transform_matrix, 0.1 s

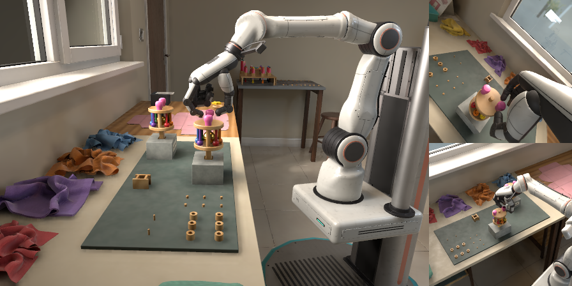R 533 -6 188, -1 -1 -100, 100 2 -1, 19, tips 24 38 154, 24 95 157, 9 62 105, -14 56 92, -30 56 84. Base. Camera 745 937 410, -23 -93 -30, -97 23 1
matrix: -0.015 1.000 -0.010 0.533 1.000 0.015 -0.010 -0.006 -0.010 -0.011 -1.000 0.188; gripper: 0.019; thumb: 0.024 0.038 0.154; index: 0.024 0.095 0.157; middle: 0.009 0.062 0.105; ring: -0.014 0.056 0.092; little: -0.030 0.056 0.084
base: 0.000 0.000 0.000

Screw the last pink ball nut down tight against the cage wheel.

matrix: -0.261 0.965 -0.003 0.534 0.965 0.261 -0.006 -0.007 -0.005 -0.004 -1.000 0.189; thumb: 0.024 0.037 0.154; ring: -0.014 0.057 0.094
